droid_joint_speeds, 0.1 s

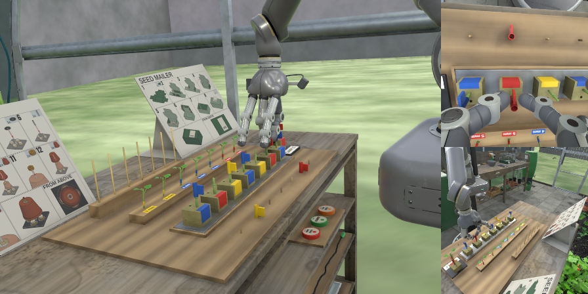R joints 29 37 2 94 -11 62 -146, 577 -236 105, -1 12 -99, -15 98 12, 11, tips 0 -18 175, 30 103 172, 0 16 178, -30 102 172. Torso joints 813. Camera -17 679 381, 62 -74 -26, -78 -62 -8

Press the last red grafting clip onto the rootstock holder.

[0.00, -0.02, 0.00, 0.02, 0.00, 0.01, 0.00, 0.91, 0.000, 0.000, 0.000, 0.000, 0.030, -0.020, 0.000, 0.000, 0.000, 0.000, 0.025, -0.020, -0.001]
